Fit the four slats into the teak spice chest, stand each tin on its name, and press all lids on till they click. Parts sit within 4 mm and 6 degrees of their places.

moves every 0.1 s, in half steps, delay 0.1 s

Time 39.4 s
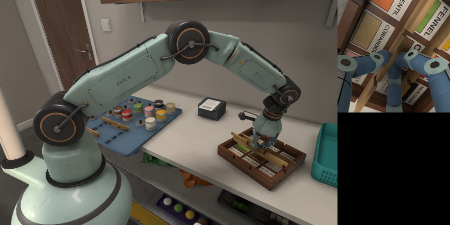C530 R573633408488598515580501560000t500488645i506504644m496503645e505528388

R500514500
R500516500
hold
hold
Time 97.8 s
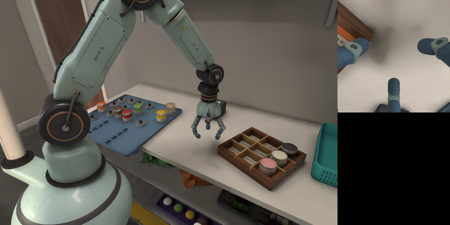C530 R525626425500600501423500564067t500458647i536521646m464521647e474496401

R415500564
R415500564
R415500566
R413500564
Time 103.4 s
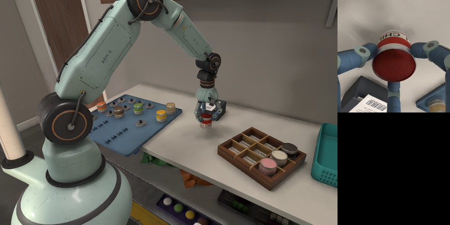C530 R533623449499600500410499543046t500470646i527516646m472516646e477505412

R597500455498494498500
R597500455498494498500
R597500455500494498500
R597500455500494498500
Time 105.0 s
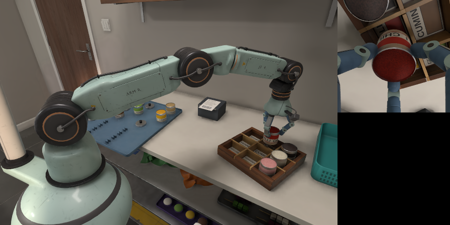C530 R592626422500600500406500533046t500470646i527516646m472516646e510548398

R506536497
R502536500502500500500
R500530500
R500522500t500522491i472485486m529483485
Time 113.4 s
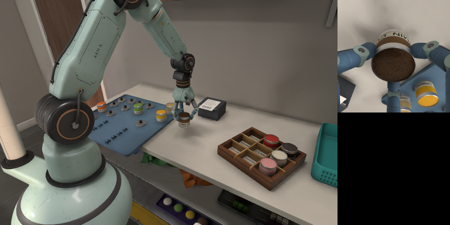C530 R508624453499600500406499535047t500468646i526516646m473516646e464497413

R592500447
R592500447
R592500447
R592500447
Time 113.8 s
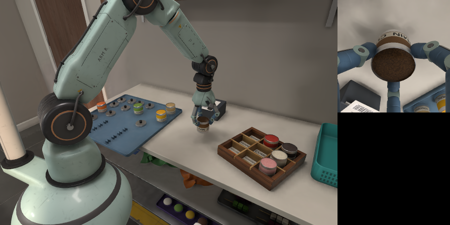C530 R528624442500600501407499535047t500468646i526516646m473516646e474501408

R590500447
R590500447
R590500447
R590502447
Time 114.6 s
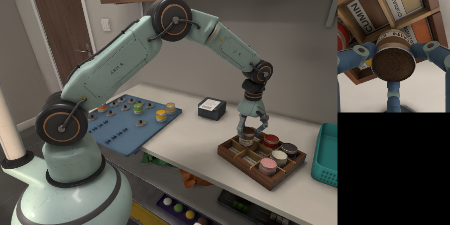C530 R568624418500600500407500536047t500468646i526516646m473516646e496517397

R543512474
R523508486i466481479m535479479
R506502497500500500500
hold
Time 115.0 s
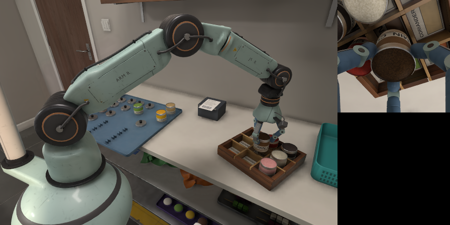C530 R578627412500600500407500536047t500468646i526516646m473516646e502525394

hold
R500514502
R500528502
R500536502
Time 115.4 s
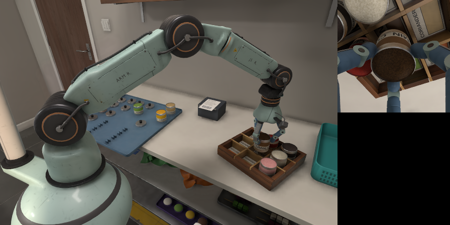C530 R578628412500600500407500536047t500468646i526516646m473516646e503526394

R500534502
R500528500
R500520500t500522491i473485486m528484486
R500512500502500500500t500508498i490494497m510494497
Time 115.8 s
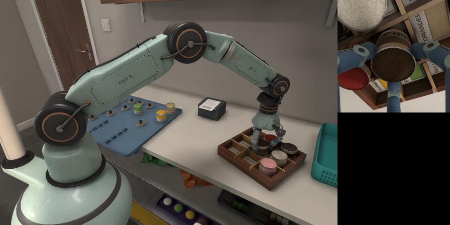C530 R578635412500600500407500536047t500468646i526516646m473516646e504530395

R500506500t500499500i501500500m499500500
Rt500497500i502502500m498501500
R500502500t500496500i504502500m497502500
hold
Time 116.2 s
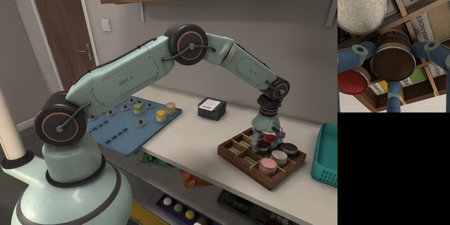C530 R578637412500600501407499536051t500466646i528517646m470517646e505531395

Ri502501500m498501500
R500494500t500499500i502501500m498501500
R498466502t500499500i502501500
R493440505t500495500i505503500m496503500
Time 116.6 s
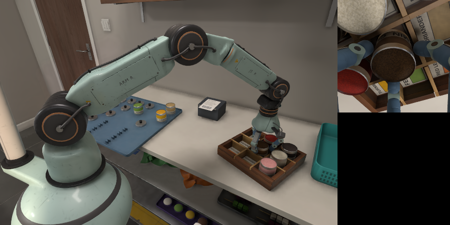C530 R578636412500600501407499536057t500463646i531518646m468518646e505531395

R475440526m496502500
R455454552
R439476570m498501500
R430492579
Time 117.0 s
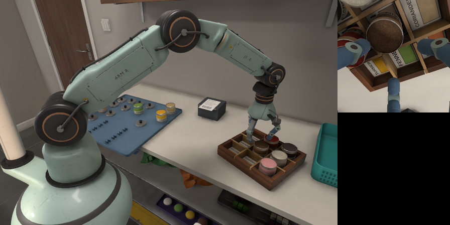C530 R573625418500600501407500536066t500459646i535521646m465520646e499521397

R428500579
R428500579500498502500
R428500579
R430500579
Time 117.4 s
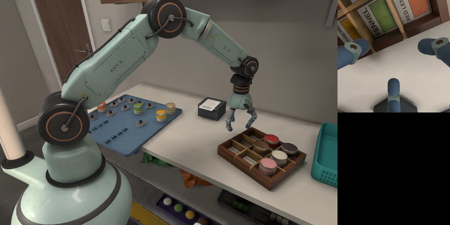C530 R557624435500600500407500536067t500458646i536521646m464521646e490514406

R430500581
R428500581
R428500579500498500500
R428500581
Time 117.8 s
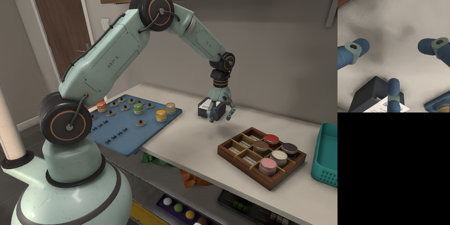C530 R542624453500600500407500536067t500458646i536521646m464521646e482511414

R428500581
R428500579
R430500579
R430500579
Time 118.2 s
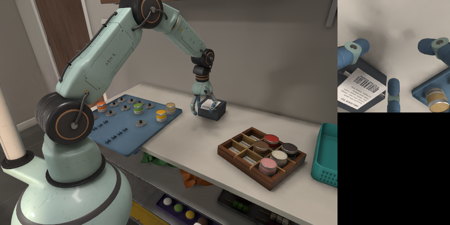C530 R526624471500600500406500535067t500458646i536521646m464521646e474510422

R428502579
R428502581502498500500
R428504581
R428506579
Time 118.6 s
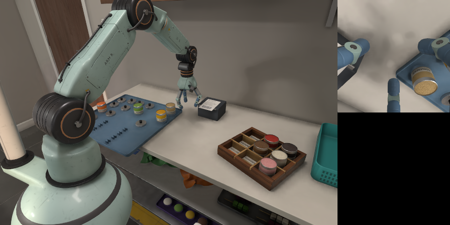C530 R510624488500600500406500534067t500458646i536521646m464521646e466513431

R430508575
R434510574
R448516559
R464518541
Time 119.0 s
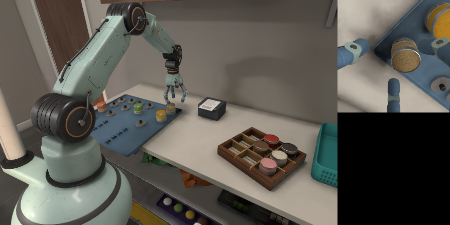C530 R495626505500600500406500534067t500458646i536521646m464521646e459518439

R482512520
hold
hold
hold
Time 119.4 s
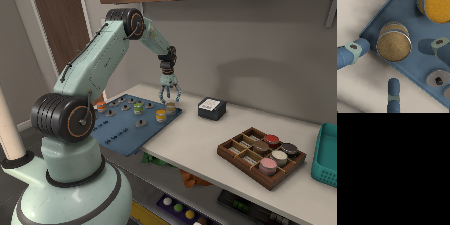C530 R490628511500600500406500534067t500458646i536521646m464521646e457522443

R500524498
R498550498500498502500t500506499i492495499m508495499
R498552498t500504500i497498500m504498500
R500538500500500500500t500504500i497498500m504498500
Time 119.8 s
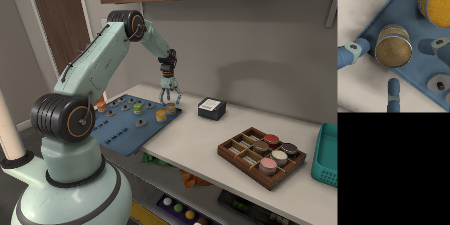C530 R489634510500600500406500533065t500459646i535520646m465520646e458524444

R500520500t500503501i497498501m503498501
Rt500504501
Rt500504500m504498500
Rt500505500i496497500m505497500
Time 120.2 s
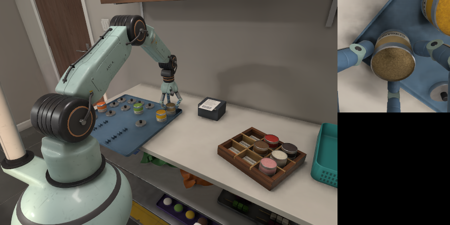C530 R489639511500600500406500533054t500465647i530518647m470517647e459527445

R500496498t500501500i496497500m501500500
R502478496t500503499i496497499m505497499
R507456491t500515495i482490493m519489492
R523446466t500527489i469483483m532481482
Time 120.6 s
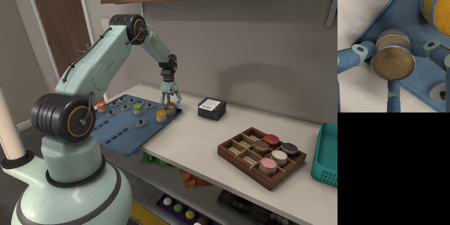C530 R490637510500600500406500533051t500466647i528516647m471517647e459526445

R540448442t500531486i464480477m537479477
R554462423m536479477
R559474415t500529486i465480478
R561484414
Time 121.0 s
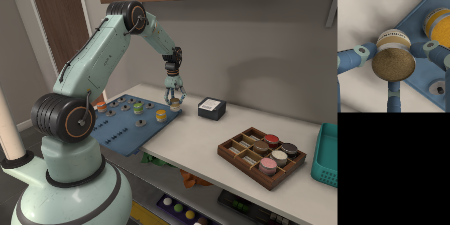C530 R497627499500600501406499533047t500469646i527515646m473516646e461515436

R561488414498502500500
R561492414
R561494412
R559496413
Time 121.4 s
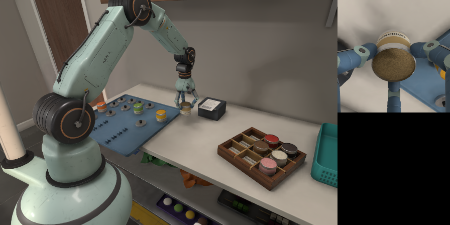C530 R511624480499600500406499534047t500469646i527516646m473516646e467508426

R561498414
R563498412
R561500412498502498500
R561500412
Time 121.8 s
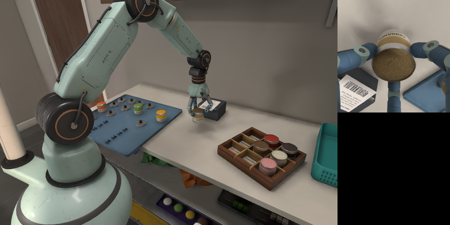C530 R524623460499600500406499534047t500469646i527516646m473516646e473505417

R561500412
R561500414
R561500414
R561500414500502500500
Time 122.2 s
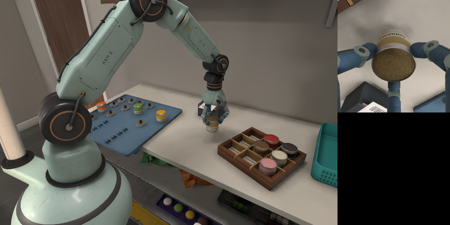C530 R538624441500600500406500535047t500469646i527516646m473516646e479505408

R561500412
R561502412
R559502413
R559504415
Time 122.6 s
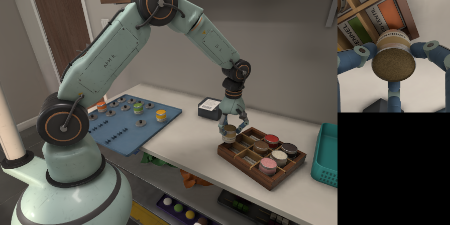C530 R551624422499600501407499536047t500469646i527516646m473516646e487507399

R554506419
R542510438t500528487i465481478m535477477
R530512459
R514508479
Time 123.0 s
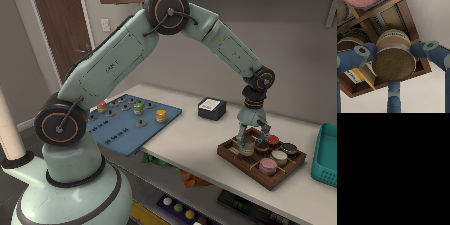C530 R563625405499600501407499536047t500469646i527516646m473516646e494511391

hold
hold
hold
R502514500
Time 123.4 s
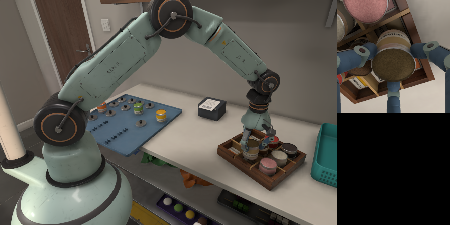C530 R565626402500600500407499536046t500469646i526516646m472516646e495513390

R502528500502500498500
R500536500
R500534500
R500530500
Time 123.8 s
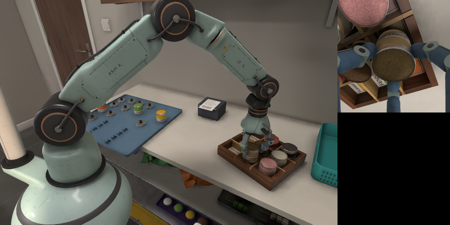C530 R565631402500600501407500536046t500469646i526516646m472516646e497515390

R500522500t500522491i473485486m529483485
R500512500t500508498i490494497m511494497
Rt500499500i501500500m499500500
R500502500t500497500i502502500m497501500
